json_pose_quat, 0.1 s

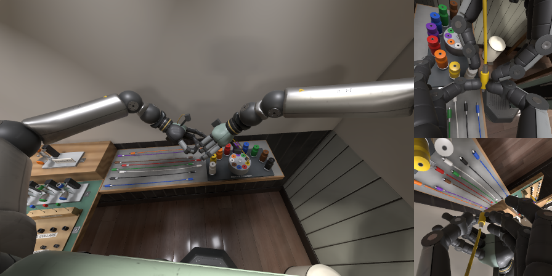R 506 51 1066, -4 68 -74, -91 28 31, 23, tips 0 -24 145, 23 41 147, 0 17 146, -23 13 144. L 512 75 1050, -17 -78 -60, -97 2 24, 4, tips 0 13 128, 23 -77 145, 0 -9 131, -23 -89 140. Base. Camera 137 6 1513, 69 6 -72, 8 -100 0
{"right": {"position": [0.506, 0.051, 1.066], "rotation": [0.180, -0.508, 0.781, 0.316], "gripper": 0.023, "thumb": [0.000, -0.024, 0.145], "index": [0.023, 0.041, 0.147], "middle": [0.000, 0.017, 0.146], "ring": [-0.023, 0.013, 0.144]}, "left": {"position": [0.512, 0.075, 1.050], "rotation": [0.386, 0.662, -0.602, 0.223], "gripper": 0.004, "thumb": [0.000, 0.013, 0.128], "index": [0.023, -0.077, 0.145], "middle": [0.000, -0.009, 0.131], "ring": [-0.023, -0.089, 0.140]}, "base": [0.000, 0.000, 0.000]}

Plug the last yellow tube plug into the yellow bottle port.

{"right": {"position": [0.509, 0.050, 1.073], "rotation": [0.183, -0.512, 0.782, 0.304], "gripper": 0.029, "thumb": [0.000, -0.025, 0.145], "middle": [0.000, 0.022, 0.146], "ring": [-0.023, 0.025, 0.147]}, "left": {"position": [0.510, 0.079, 1.045], "rotation": [0.386, 0.664, -0.601, 0.220], "gripper": 0.000, "thumb": [0.000, -0.003, 0.117], "index": [0.023, -0.078, 0.145], "middle": [0.000, 0.018, 0.109]}}
